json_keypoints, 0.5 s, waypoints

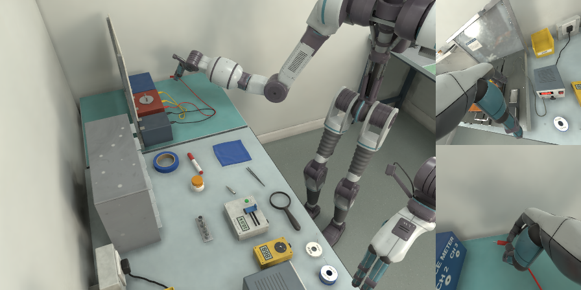R 289 -950 53, 35 -42 -84, -77 -64 0, 0, tips 24 43 134, 27 68 136, 9 56 78. L 755 393 320, 0 0 -100, -100 0 0, 119, tips 21 13 152, 30 -130 154, 6 -130 154. Base. Camera 1286 408 1088, -51 -52 -69, -70 71 -2
{"right": {"points": [247.4, -899.4, 154.1, 296.8, -943.5, 53.4, 281.4, -956.3, 53.5], "thumb": [24.4, 43.4, 134.0], "index": [27.3, 67.5, 136.3], "middle": [8.9, 56.1, 78.2]}, "left": {"points": [755.1, 393.4, 440.1, 685.6, 393.3, 320.1, 824.6, 393.3, 320.1], "thumb": [21.4, 13.5, 151.9], "index": [29.9, -129.6, 153.6], "middle": [5.8, -130.1, 154.5]}, "base": [0.0, 0.0, 0.000]}

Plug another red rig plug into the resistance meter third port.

{"right": {"points": [292.2, -952.7, 140.6, 355.6, -976.7, 41.1, 345.7, -994.1, 41.0], "thumb": [25.5, 53.8, 129.2], "index": [29.3, 56.6, 130.0], "middle": [8.9, 55.3, 78.7]}, "left": {"points": [754.9, 393.0, 439.8, 685.4, 393.0, 319.8, 824.4, 393.0, 319.7], "index": [30.0, -129.5, 153.6]}, "base": [0.1, -0.1, 0.001]}
